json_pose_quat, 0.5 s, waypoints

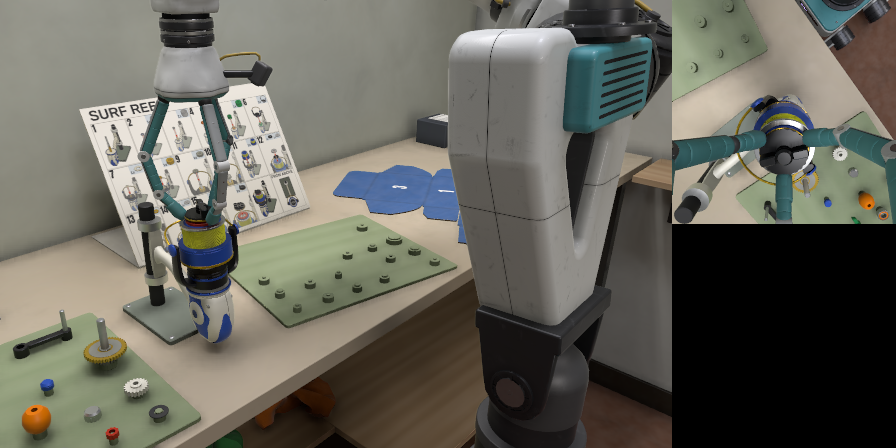R 401 154 204, 0 1 -100, -36 93 0, 36, tips 0 -24 198, 22 12 199, -21 12 199. Camera -204 550 486, 63 -67 -39, -73 -69 1
{"arm": {"position": [0.401, 0.154, 0.204], "rotation": [0.002, -0.182, 0.983, 0.003], "gripper": 0.036, "thumb": [0.000, -0.024, 0.198], "index": [0.022, 0.012, 0.199], "middle": [-0.021, 0.012, 0.199]}}

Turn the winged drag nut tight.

{"arm": {"position": [0.401, 0.155, 0.205], "rotation": [0.001, -0.081, 0.997, 0.003], "gripper": 0.022, "thumb": [0.000, 0.002, 0.190], "index": [-0.011, -0.006, 0.184], "middle": [0.011, -0.008, 0.185]}}
